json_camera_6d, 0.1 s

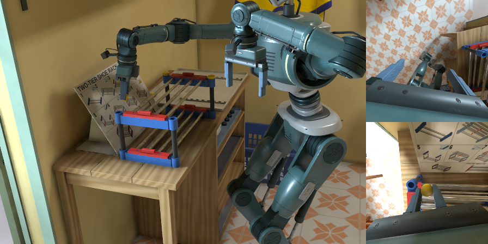R -212 -99 1547, -12 89 44, 12 -42 90, 28. L 179 -101 1227, 6 90 42, -68 -27 68, 110. Base. Camera 784, -5 -91 -42
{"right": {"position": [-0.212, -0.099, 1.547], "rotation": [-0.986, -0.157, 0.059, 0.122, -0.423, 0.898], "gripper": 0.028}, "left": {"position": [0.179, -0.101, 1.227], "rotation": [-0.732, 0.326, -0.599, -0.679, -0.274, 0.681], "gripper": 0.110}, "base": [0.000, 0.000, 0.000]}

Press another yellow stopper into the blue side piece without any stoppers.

{"right": {"position": [-0.214, -0.097, 1.541], "rotation": [-0.986, -0.157, 0.047, 0.110, -0.418, 0.902], "gripper": 0.020}, "left": {"position": [0.179, -0.101, 1.227], "rotation": [-0.731, 0.326, -0.599, -0.680, -0.275, 0.680], "gripper": 0.110}, "base": [0.000, 0.000, 0.000]}
